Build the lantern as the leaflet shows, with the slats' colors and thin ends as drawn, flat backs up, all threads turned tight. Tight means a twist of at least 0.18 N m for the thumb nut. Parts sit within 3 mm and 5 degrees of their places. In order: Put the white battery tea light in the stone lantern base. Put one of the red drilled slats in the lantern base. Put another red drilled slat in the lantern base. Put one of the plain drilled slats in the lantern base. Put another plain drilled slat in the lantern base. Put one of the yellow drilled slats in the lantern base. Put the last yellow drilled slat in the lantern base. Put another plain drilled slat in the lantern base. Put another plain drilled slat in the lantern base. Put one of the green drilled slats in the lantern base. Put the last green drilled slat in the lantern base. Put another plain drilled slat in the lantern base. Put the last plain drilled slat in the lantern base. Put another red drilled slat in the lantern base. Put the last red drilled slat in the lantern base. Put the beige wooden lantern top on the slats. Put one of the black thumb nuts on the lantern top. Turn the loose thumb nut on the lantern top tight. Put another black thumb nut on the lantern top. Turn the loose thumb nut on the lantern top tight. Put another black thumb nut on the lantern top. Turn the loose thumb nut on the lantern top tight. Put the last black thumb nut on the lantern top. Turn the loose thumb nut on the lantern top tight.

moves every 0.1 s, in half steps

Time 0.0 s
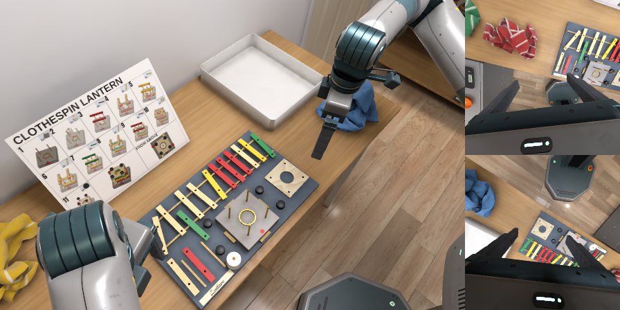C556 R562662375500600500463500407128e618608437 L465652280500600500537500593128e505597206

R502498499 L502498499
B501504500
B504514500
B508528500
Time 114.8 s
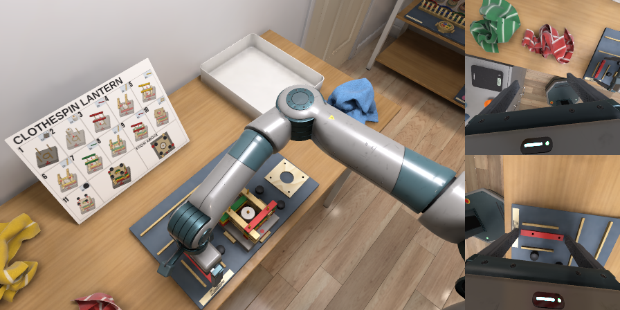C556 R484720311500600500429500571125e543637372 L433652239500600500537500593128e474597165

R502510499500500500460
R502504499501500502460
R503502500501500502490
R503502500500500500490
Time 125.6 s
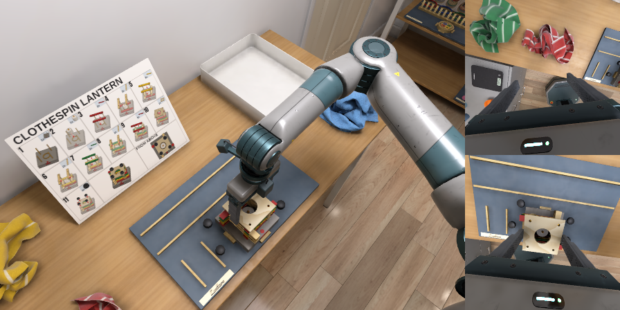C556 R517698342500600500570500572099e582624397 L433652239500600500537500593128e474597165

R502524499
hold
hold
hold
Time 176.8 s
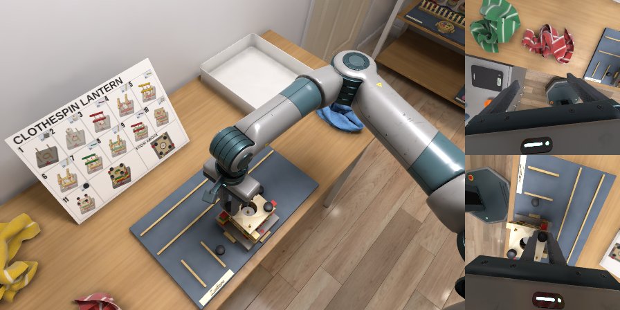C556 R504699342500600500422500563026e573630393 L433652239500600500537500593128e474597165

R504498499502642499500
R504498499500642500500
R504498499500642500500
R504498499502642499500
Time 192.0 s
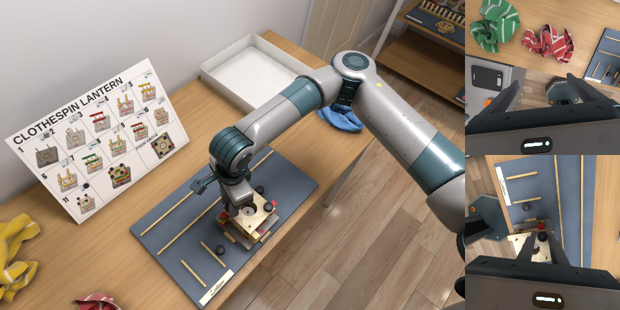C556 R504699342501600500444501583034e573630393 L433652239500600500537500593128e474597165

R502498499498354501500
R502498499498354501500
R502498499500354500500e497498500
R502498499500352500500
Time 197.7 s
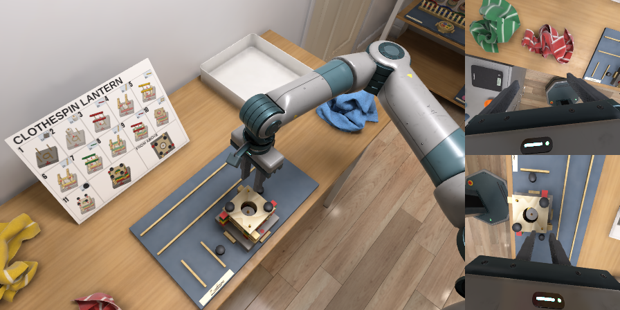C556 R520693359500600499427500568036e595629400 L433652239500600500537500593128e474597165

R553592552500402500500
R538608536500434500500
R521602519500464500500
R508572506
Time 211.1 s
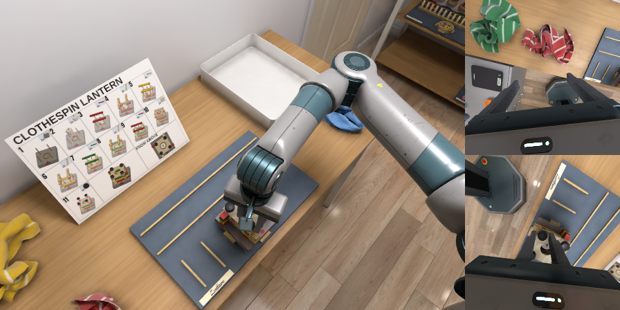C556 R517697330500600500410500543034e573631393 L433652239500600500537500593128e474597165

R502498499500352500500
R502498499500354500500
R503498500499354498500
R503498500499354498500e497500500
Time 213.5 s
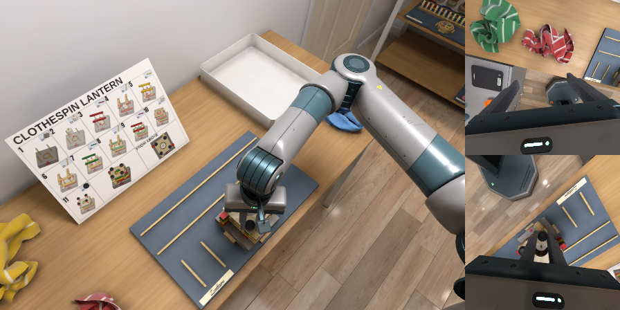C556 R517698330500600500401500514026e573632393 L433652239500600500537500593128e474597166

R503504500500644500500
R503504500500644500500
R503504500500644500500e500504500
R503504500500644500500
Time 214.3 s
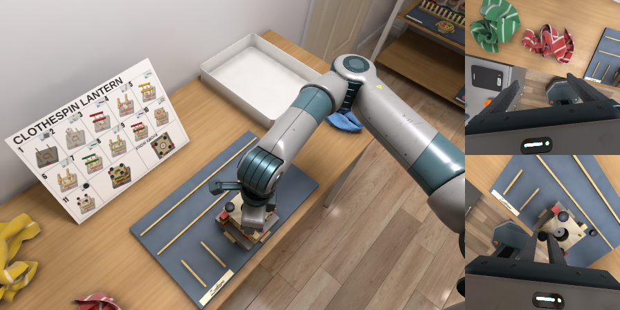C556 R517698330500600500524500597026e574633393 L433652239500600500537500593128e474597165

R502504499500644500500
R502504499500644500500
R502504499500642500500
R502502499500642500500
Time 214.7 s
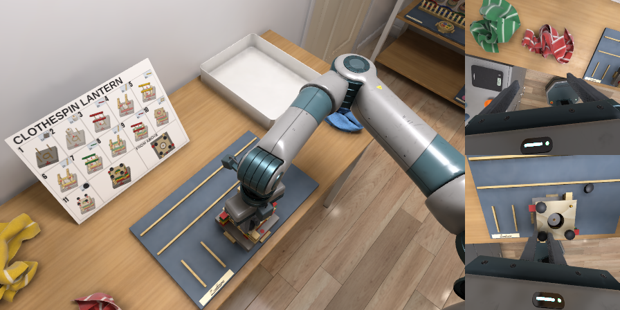C556 R517698330500600500582500557026e574633393 L433652239500600500537500593128e474598166

R502502499500644500500e499502498
R502502499500642500500
R502502499500610500500
R502502499500564500500
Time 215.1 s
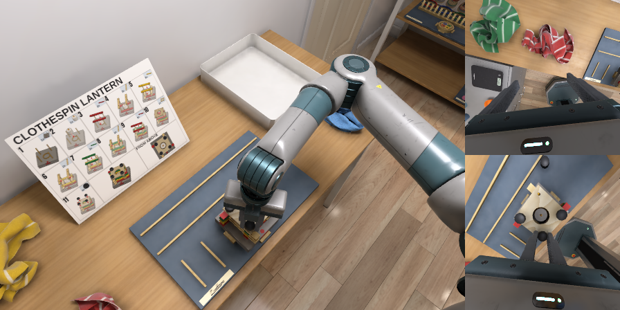C556 R517698330500600500596500471026e574633393 L433652239500600500537500593128e474596165

R502502499500526500500
hold
hold
hold
R502498499
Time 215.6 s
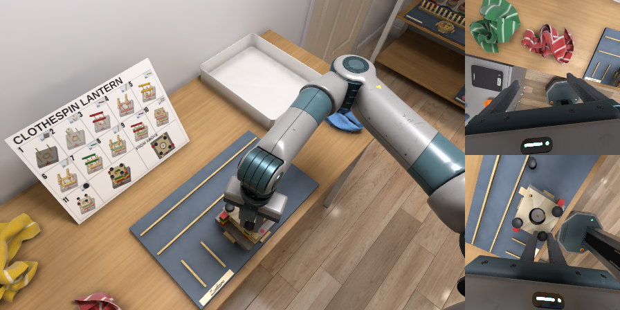C556 R517698330500600500592500461026e574633393 L433652239500600500537500593128e474596165

hold
hold
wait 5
R502500499500456500510
R502502499500412500509
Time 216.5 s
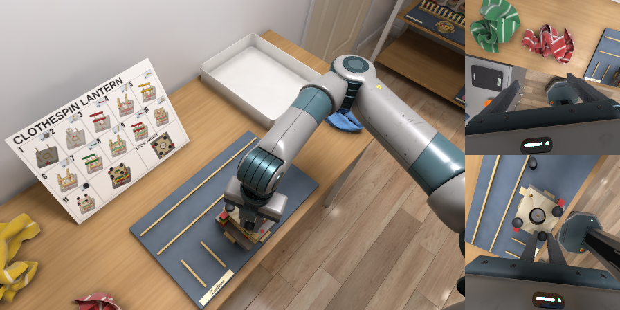C556 R517698330500600500594500465033e574633393 L433652239500600500537500593128e474596165

R502502499500376500500
R502500499500362500500e496500498
R504500499500356500500
R504498499500354500500
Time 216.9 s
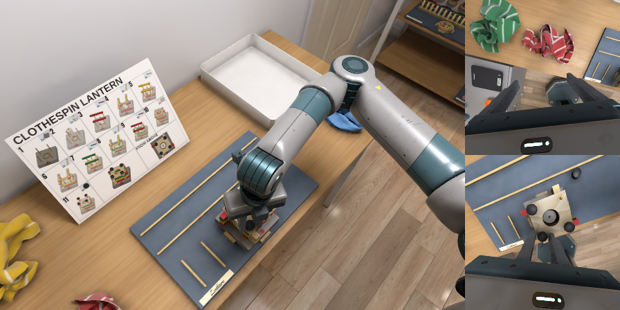C556 R517698330500600500592500539035e574634393 L433652239500600500537500593128e474597165

R502498499500354500500e499496498
R502498499500354500500
R502500499500352500500
R503502497500352500500
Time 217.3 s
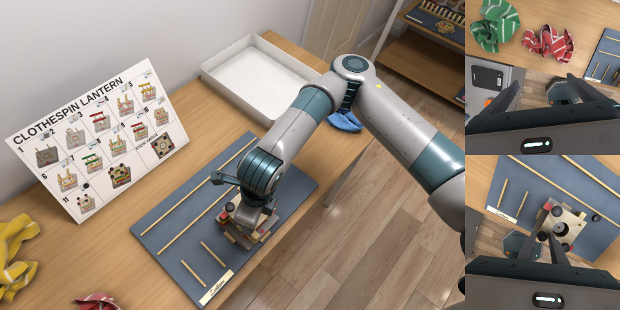C556 R517698330500600500541500591035e574633393 L433652239500600500537500593128e474596165

R502498499500352500500
R502496499500354500500e497496500
R502498499500354500500
R502498499500354500500
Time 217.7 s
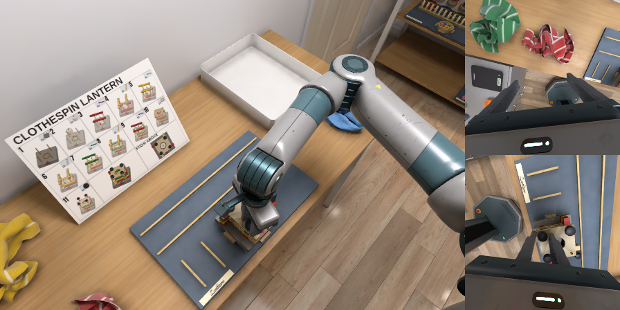C556 R517698330500600500448500585035e573633393 L433652239500600500537500593128e474596165

R503498500499354498500e501498502
R503498500499354498500
R503498500499354498500
R502500499500352500500
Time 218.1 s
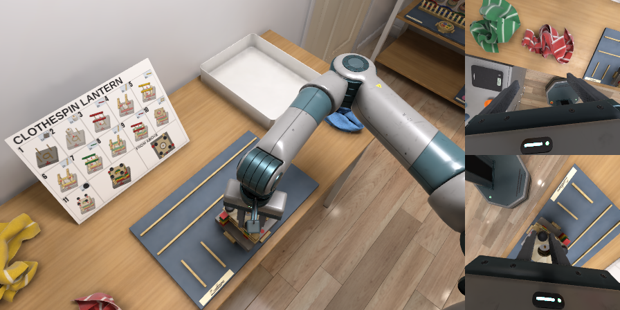C556 R517698330501600500401501516035e574632393 L433652239500600500537500593128e474596165

R502498499498352501500e500496500
R502498499498352501500
R502498499500354500500
R502498499500354500500
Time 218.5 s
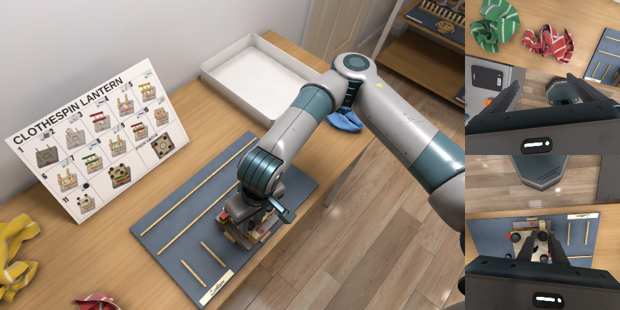C556 R517698330500600500417500444035e574632393 L433652239500600500537500593128e474596165

R502498499500354500500
R502498499500354500500e497494500
R503498500500354500500
R502498499500356500500
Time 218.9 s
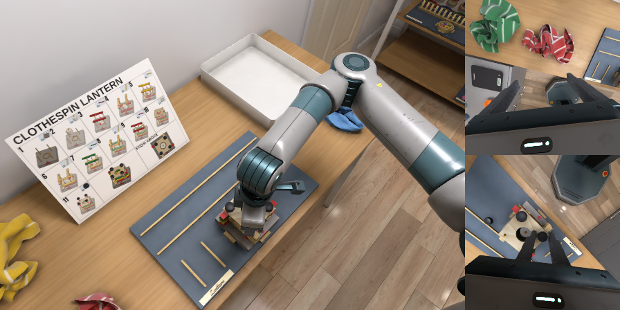C556 R517698330500600500498500400035e574631393 L433652239500600500537500593128e474596165

R502498499500386500500
R502500499500428500466
R502500499501500502500
R502498499501568502500
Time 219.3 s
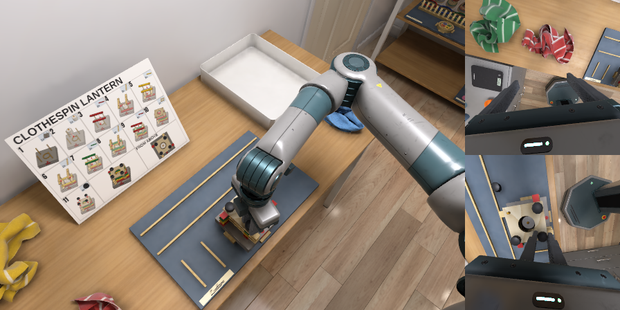C556 R517698330501600500546500411026e574632393 L433652239500600500537500593128e474596165

R502498499501616502500e496500498
R502498499500636500500 Le498502507
R502498499500640500500
R502498499500640500500
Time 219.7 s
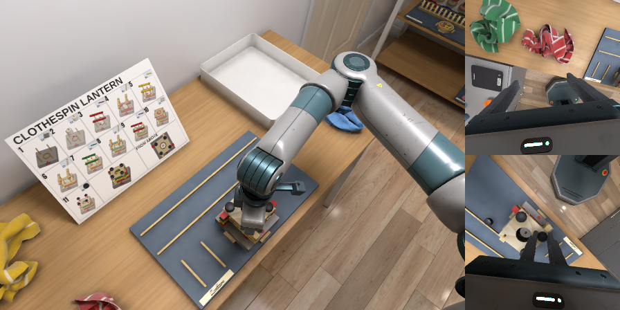C556 R517698330500600500486500401026e574631393 L433652239500600500537500593128e474596165

R502498499500642500500
R502498499500642500500
R503498500500642500500
R503498500502642499500
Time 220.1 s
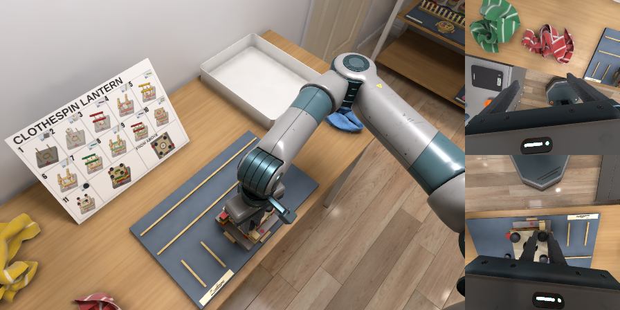C556 R517699329500600500418500443026e574632393 L433652239500600500537500593128e474596165

R503498500502642499500e497500500
R503498500502642499500
R503498500500642500500
R503498500500642500500
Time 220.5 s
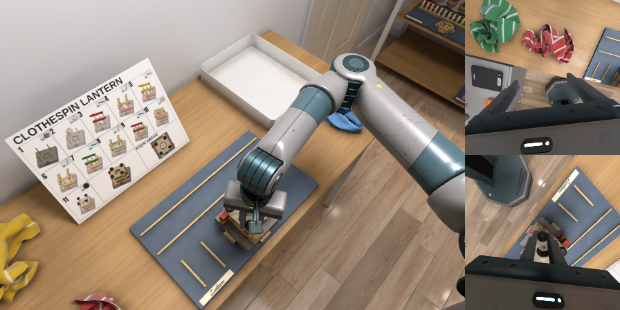C556 R517699329500600500402500522026e574632393 L433652239500600500537500593128e474596165

R503498500500642500500e499502498
R503498500500642500500 Le498502507
R503498500500642500500e495496497
R503498500500642500500
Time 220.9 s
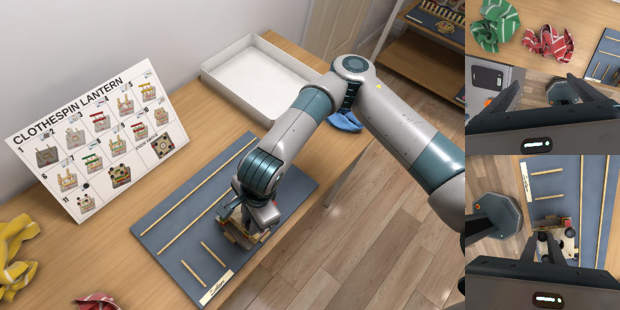C556 R517699330500600500451500587026e574633393 L433652239500600500537500593128e474596165

R503498500500642500500
R503498500500642500500
R504498499500642500500
R504498499500642500500e495500497
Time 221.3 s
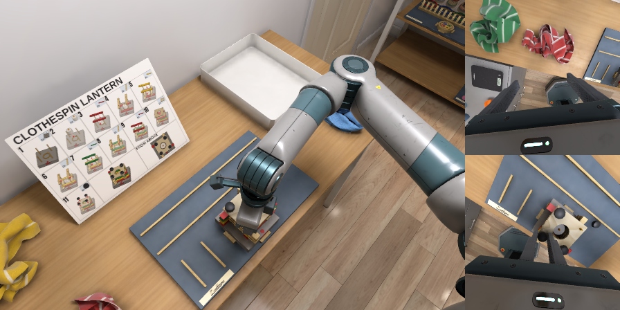C556 R517699330500600500531500595026e574634393 L433652239500600500537500593128e474596165

R504498499500640500500
R503498497500640500500
R503498497500642500500
R503498497500642500500
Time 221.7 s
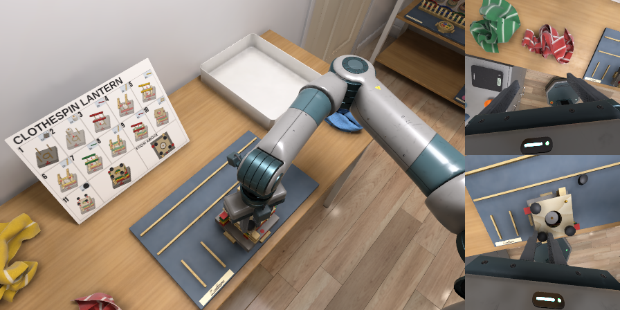C556 R517699330500600500591500542026e574634393 L433652239500600500537500593128e474597165

R502498499500642500500e499502498
R502498499500616500500
R502498499500572500500
R502498499500532500500
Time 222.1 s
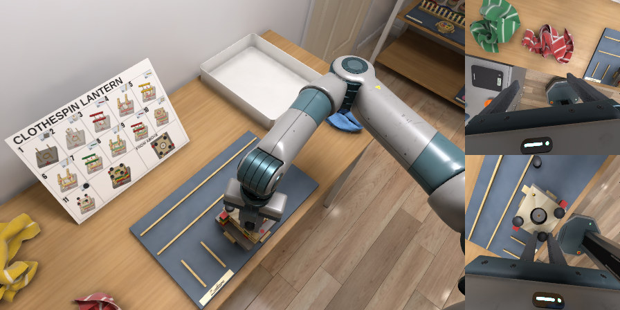C556 R517699330500600500593500464026e574634393 L433652239500600500537500593128e474596165

hold
hold
hold
R502498499500452500510
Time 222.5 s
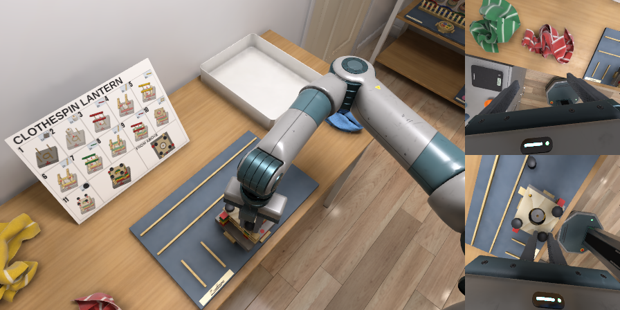C556 R517699330500600500592500460026e574634393 L433652239500600500537500593128e474596165

R502498499500404500508
R502498499500366500500
R502498499500356500500e496496498
R503498500500354500500
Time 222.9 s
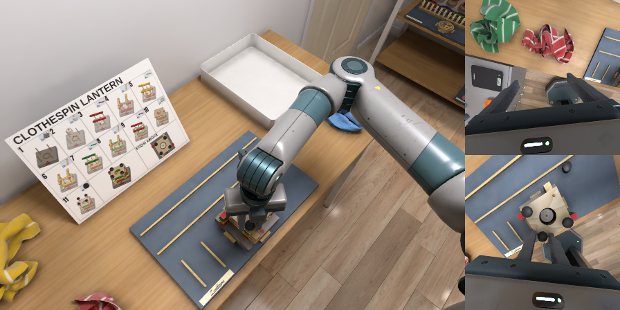C556 R517699330500600500597500523034e574634393 L433652239500600500537500593128e474596165

R503498500500354500500
R503496497500354500500
R503498497498354501500e499494498
R502498499500352500500
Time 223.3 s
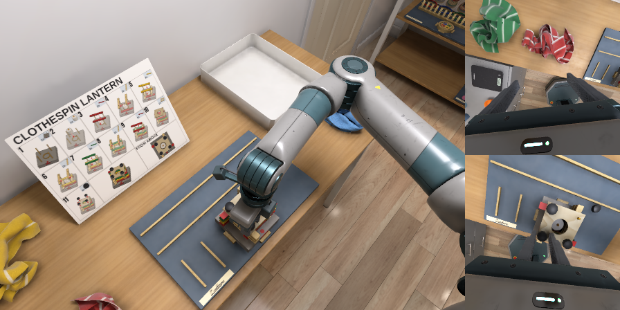C556 R517699330500600500556500583034e573634393 L433652239500600500537500593128e474596165

R502498499500352500500
R502498499500352500500
R502498499500354500500
R502498499500354500500e501498502
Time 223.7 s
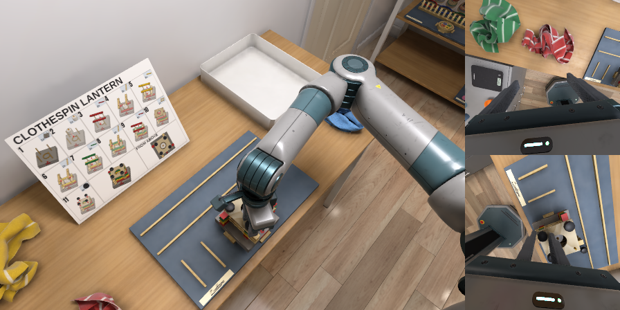C556 R517699329500600500463500593034e573633393 L433652239500600500537500593128e474596165

R503498500500354500500
R503498500500354500500
R503500500499354498500
R502500499499354498500e498494501
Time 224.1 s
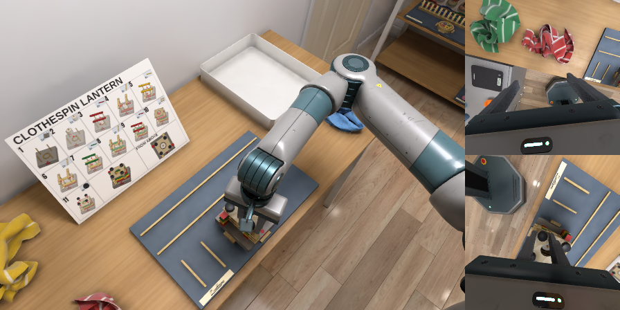C556 R517698330500600500410500543034e574633393 L433652239500600500537500593128e474595165

R502498499500352500500
R502498499500352500500
R502496499500352500500
R502498499500354500500
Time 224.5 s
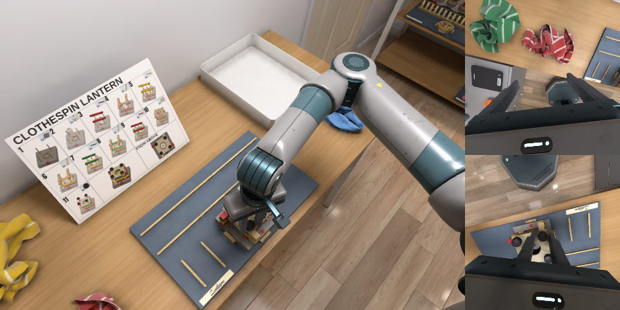C556 R517699330500600500413500450034e574632393 L433652239500600500537500593128e474596165

R502498499500354500500e496494498
R502498499500354500500
R502498499500354500500
R503498497500354500500
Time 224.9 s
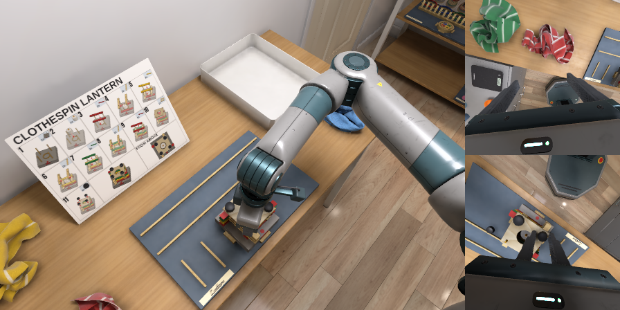C556 R517699330500600500481500402034e574631393 L433652239500600500537500593128e474596165

R502498499500360500500
R502498499500392500500
R502500499500440500466
R502500499500514500500e496494498
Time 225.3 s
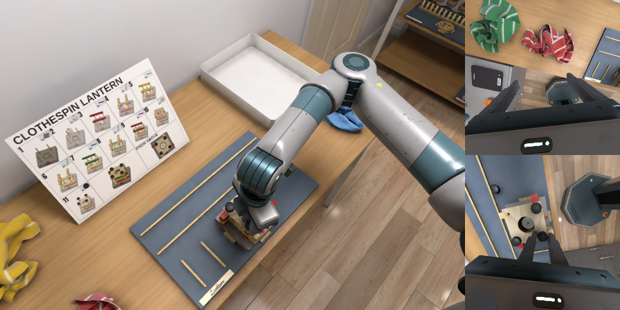C556 R517699330500600500543500410030e574631393 L433652239500600500537500593128e474596165

R502500499500580500500
R502500499500622500500
R503500500500638500500
R503500500500642500500
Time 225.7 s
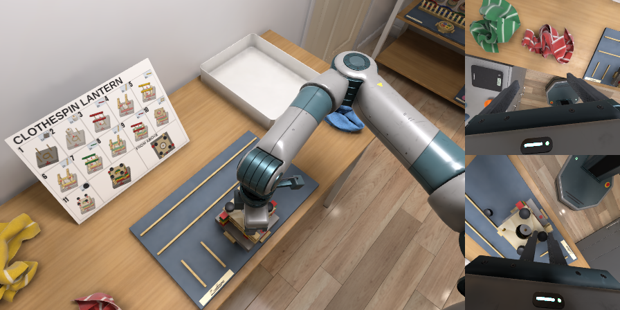C556 R517699330500600500503500400026e574631393 L433652239500600500537500593128e474596165

R503500500500642500500
R502500499500642500500e495500497
R502500499502642499500
R502500499502642499500
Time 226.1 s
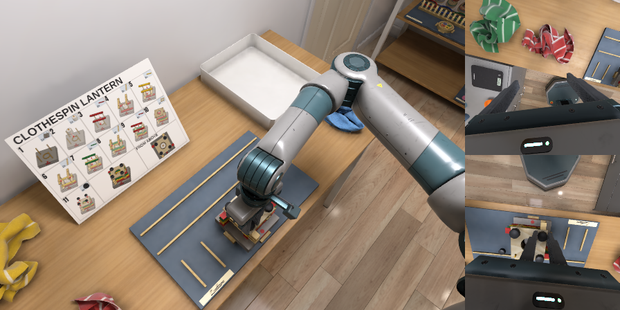C556 R517699330500600500428500431026e574631393 L433652239500600500537500593128e474596165

R502500499502642499500
R503500500500640500500
R503500500500640500500
R503500500500642500500e499502498
